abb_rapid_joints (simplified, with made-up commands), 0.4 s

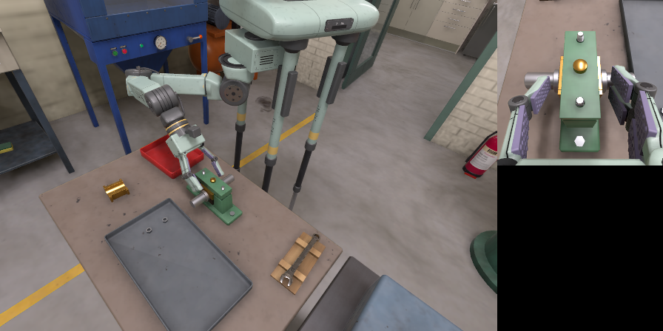R joints 36 86 -72 130 -70 59 -13, 492 336 83, -21 72 -67, 96 28 0, 72. Torso joints 613. Base. Camera 687 808 620, -42 -60 -69, -86 50 8
MoveAbsJ [36.1,86.3,-71.6,129.9,-70.4,59.2,-13.4], v10, fine, tool0;
g_MoveTo 72.5;
Set_torso [612.9];
Set_base [0.0,0.0,0.0];

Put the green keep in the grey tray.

MoveAbsJ [35.9,86.7,-71.6,129.7,-70.3,59.5,-13.2], v10, fine, tool0;
g_MoveTo 43.5;
Set_base [-0.1,0.1,0.0];
